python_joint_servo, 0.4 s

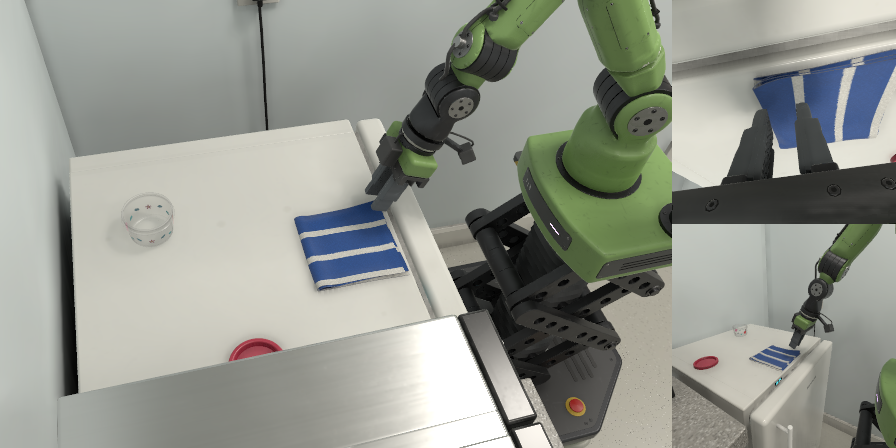R joints 11 27 14 126 6 4 -2, 430 -8 54, 38 0 -92, 0 100 0, 24. Torso joints 177. Camera 744 668 882, -22 -59 -78, -96 26 7
arm.servo_j([0.192, 0.477, 0.239, 2.204, 0.111, 0.074, -0.033])
arm.gripper.move(0.024)
torso.move(0.177)

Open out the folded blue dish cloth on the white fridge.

arm.servo_j([0.215, 0.460, 0.232, 2.225, 0.092, 0.078, -0.049])
